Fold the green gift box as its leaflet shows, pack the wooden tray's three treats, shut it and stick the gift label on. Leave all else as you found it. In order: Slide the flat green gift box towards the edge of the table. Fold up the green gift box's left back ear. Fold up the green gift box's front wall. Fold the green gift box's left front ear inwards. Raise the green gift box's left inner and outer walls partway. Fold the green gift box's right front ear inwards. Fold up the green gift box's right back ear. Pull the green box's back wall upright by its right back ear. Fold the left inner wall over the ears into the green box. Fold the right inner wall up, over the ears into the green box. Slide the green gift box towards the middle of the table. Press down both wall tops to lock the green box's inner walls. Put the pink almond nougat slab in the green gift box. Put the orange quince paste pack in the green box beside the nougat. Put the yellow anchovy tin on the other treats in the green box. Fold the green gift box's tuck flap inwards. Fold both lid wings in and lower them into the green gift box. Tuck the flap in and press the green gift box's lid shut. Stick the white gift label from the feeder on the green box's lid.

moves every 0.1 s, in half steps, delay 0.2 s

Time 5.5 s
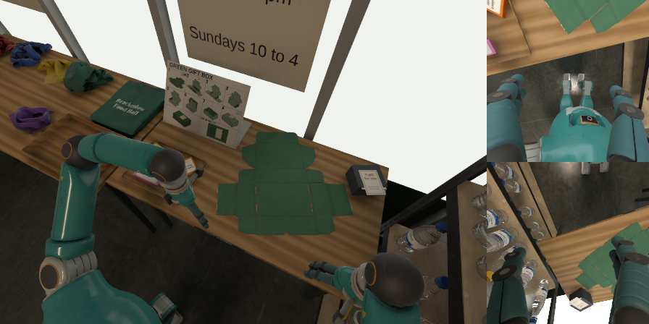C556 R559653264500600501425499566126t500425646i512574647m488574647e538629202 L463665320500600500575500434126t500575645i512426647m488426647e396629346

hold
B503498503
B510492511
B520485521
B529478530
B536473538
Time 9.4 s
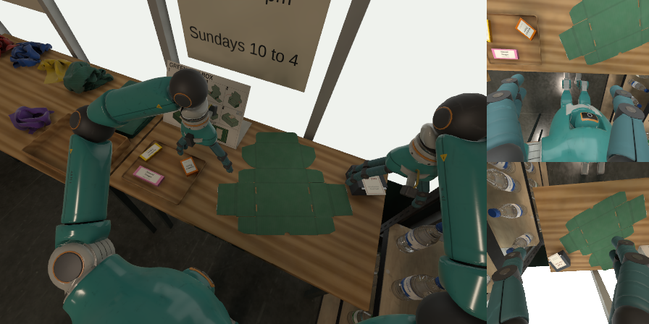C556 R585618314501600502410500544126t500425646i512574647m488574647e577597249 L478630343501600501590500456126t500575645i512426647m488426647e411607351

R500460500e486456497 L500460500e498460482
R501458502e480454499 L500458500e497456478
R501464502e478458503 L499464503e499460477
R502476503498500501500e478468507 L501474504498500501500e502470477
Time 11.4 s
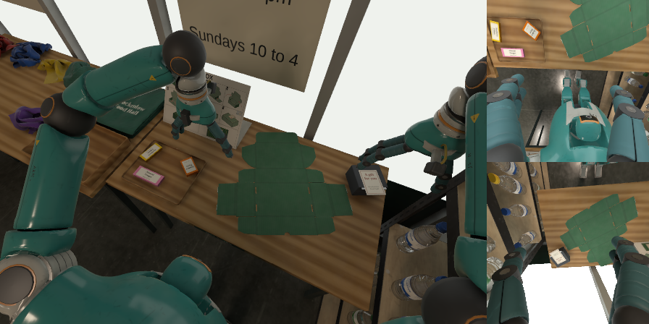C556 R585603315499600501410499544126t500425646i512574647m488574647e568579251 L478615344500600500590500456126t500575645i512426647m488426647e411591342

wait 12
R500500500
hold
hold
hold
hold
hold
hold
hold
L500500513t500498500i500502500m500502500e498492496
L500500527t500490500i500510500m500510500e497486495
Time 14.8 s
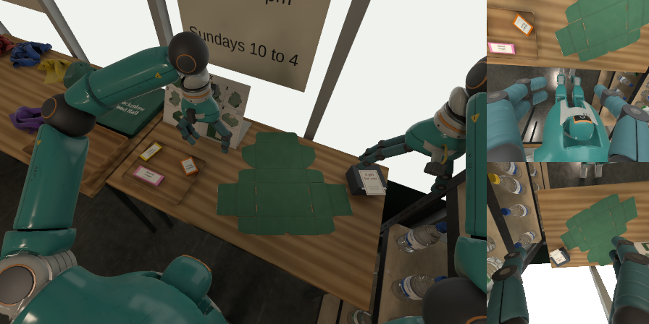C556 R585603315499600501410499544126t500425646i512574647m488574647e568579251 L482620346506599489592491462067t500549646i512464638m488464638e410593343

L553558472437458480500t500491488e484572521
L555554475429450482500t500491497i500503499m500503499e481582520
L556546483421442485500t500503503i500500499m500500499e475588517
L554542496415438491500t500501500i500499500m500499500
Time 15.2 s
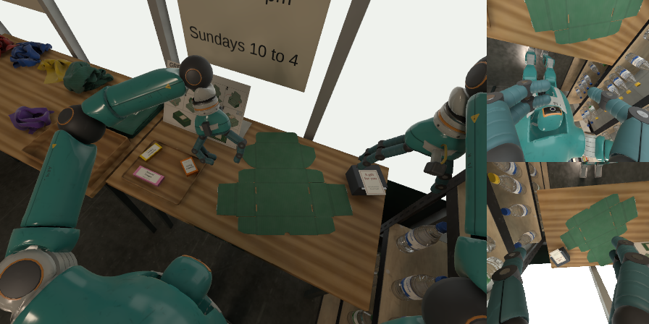C556 R585603315499600501410499544126t500425646i512574647m488574647e568579251 L492633340526586457595469494050t500536635i512469631m488469631e408606348

L551536513411434495500t500497497i500502500m500502500
L545534533406432499500t500490495i500507498m500507498
L535540554402432504500t500499497i500499500m500499500
L524546571402434508500t500502498
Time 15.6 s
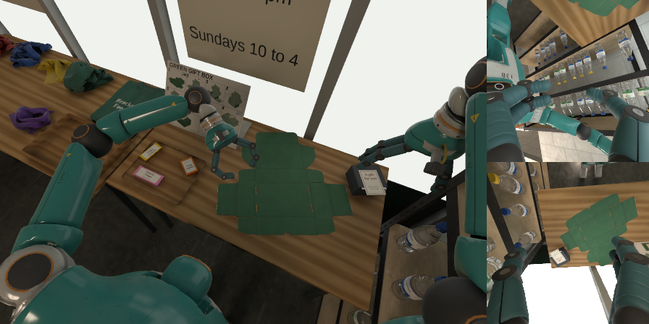C556 R585603315499600501410499544126t500425646i512574647m488574647e568579251 L505641338557548434581478554047t500534633i512469630m488469630e402626351

L512556583404438509500i500496501m500496501
L501568589410440511500t500501499
L489578586416446510500
L479580579425452510500
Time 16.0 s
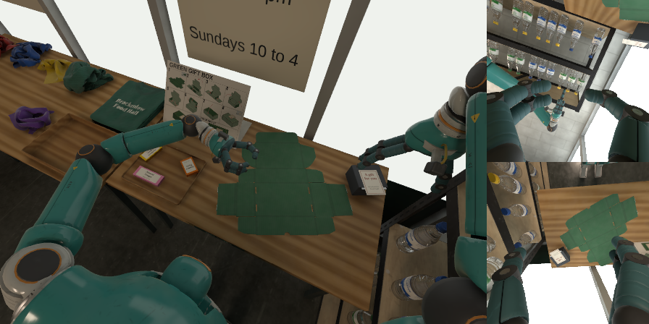C556 R585603315499600501410499544126t500425646i512574647m488574647e568579251 L511649353586507450545536582045t500532630i512470630m488470630e394645348

L475578568433458509500
L474570555445466507500
L477558540459474507500
L484540526473484504500
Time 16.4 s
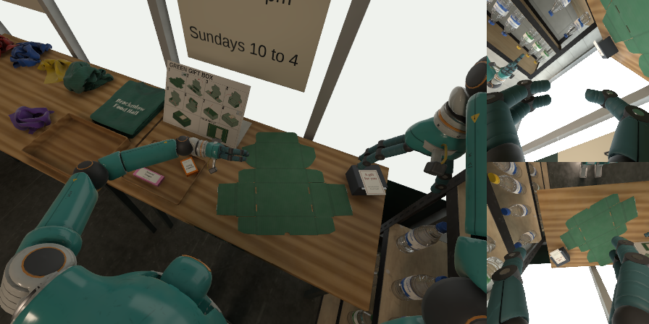C556 R585603315499600501410499544126t500425646i512574647m488574647e568579251 L508666371599495484513581558046t500532630i512469630m488469630e386658343

L493522512486492503500
hold
L500500500
hold
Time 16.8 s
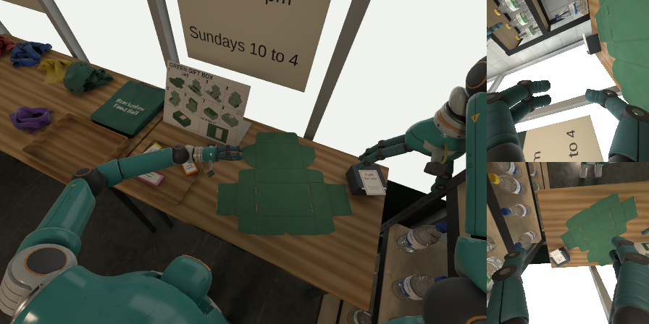C556 R585603315499600501410499544126t500425646i512574647m488574647e568579251 L504676378600497498504592539046t500532630i512469630m488469630e383662340

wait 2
L503500501500498500500
L510500502497496499500
L518500505496494500500
L524502508493490499500
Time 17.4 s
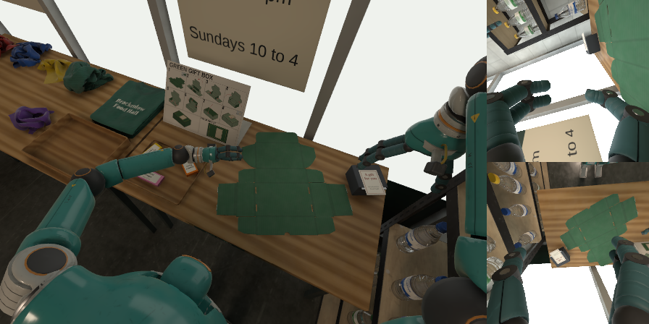C556 R585603315499600501410499544126t500425646i512574647m488574647e568579251 L505676378600497499503592539046t500532630i512469630m488469630e383662340

L529502510491486500500
L534504510487484502500
L539502512487480500500
L542504513485478501500
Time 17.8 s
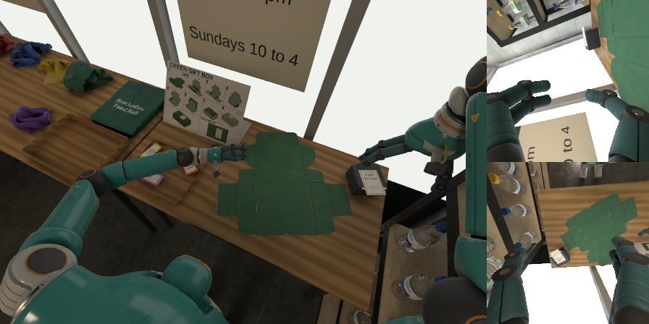C556 R585603315499600501410499544126t500425646i512574647m488574647e568579251 L509676380600497506501594534046t500532630i512469630m488469630e386665340

L544508512480476501500
L546506513479474502500
L545512509475470503500
L541510507472470503500
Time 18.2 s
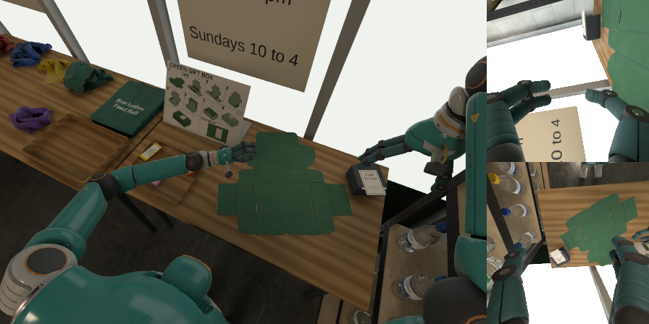C556 R585603315499600501410499544126t500425646i512574647m488574647e568579251 L518677383598499522496597522046t500532630i512469630m488469630e393669339

L538516501470468503500e548528483
L535520498469468504500
L532520493466466503500
L526524485463466507500
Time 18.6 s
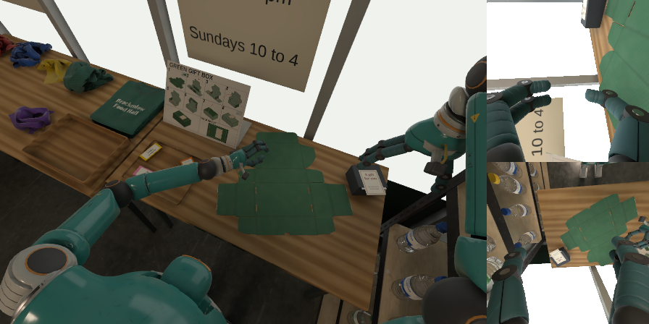C556 R585603315499600501410499544126t500425646i512574647m488574647e568579251 L528680384591508542491600500046t500532630i512469630m488469630e403675336

L519528480461466508500
L505526487452460501500e554518473
L484522508438448488500e548514476
L464516527432438475500e539508481
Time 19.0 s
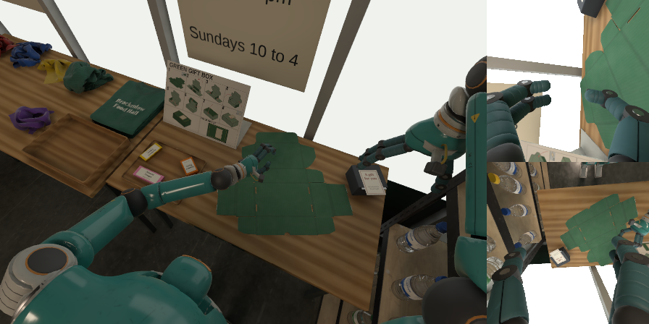C556 R585603315499600501410499544126t500425646i512574647m488574647e568579251 L533686382577526558490595471046t500532630i512469630m488469630e415680331

L454516534433434468500e532506484
L450518529437432467500e529504486
L450522520441432467500e527504487
L450522511445434469500e526502485
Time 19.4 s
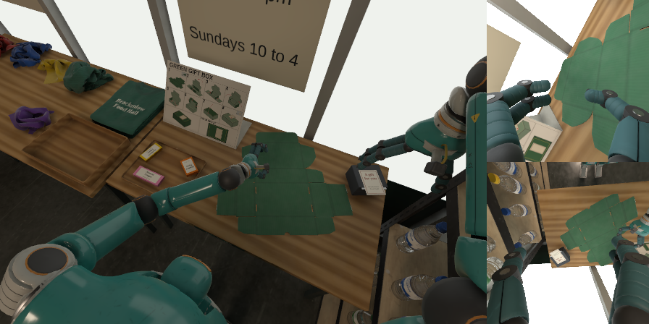C556 R585603315499600501410499544126t500425646i512574647m488574647e568579251 L526690386556547568524570433046t500532630i512469630m488469630e424682327

L452524501448436472500e524502486
L454526493452438475500e522502487
L459526489458442478500e522502487
L464520486464446482500e521500488
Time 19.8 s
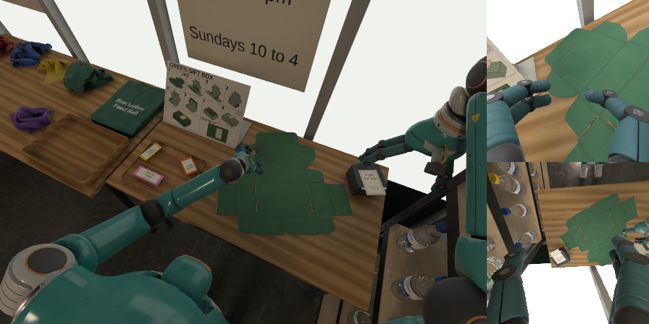C556 R585603315499600501410499544126t500425646i512574647m488574647e568579251 L515695389535566567570529435046t500532630i512469630m488469630e429683324

L470516484470450484500e521500488
L476512483476454487500e519502488
L480510486481460489500e517500489
L484506486485466492500e515500490
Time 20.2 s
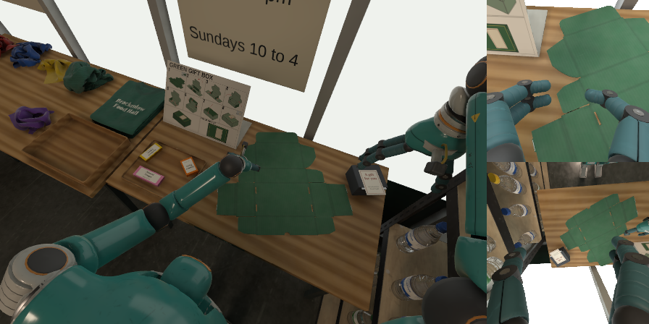C556 R585603315499600501410499544126t500425646i512574647m488574647e568579251 L507700385520580557593502464046t500532630i512469630m488469630e434684321

L486502489488474495500e512498492
L491504491491482495500e508500494
L496502496496488497500
L496502497497494499500
